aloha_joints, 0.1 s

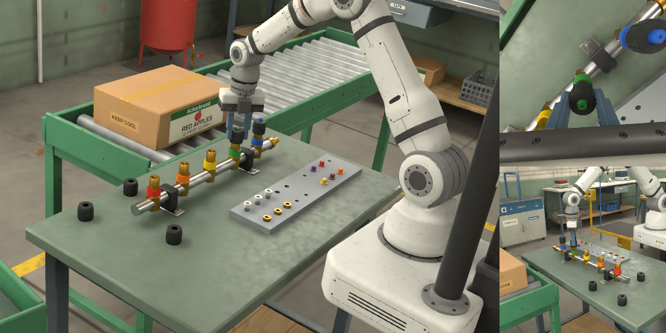R joints 8 37 95 0 48 -150, 627 -77 121, 0 0 -100, -61 -79 0, 32. Torso joints 520. Base. Camera -378 1245 866, 52 -73 -45, -77 -63 12
[0.135, 0.653, 1.655, 0.002, 0.835, -2.618, 0.29, 0.520, 0.000, 0.000, 0.000]

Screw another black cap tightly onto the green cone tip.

[0.135, 0.656, 1.652, 0.003, 0.835, -2.405, 0.19, 0.520, 0.000, 0.000, 0.000]
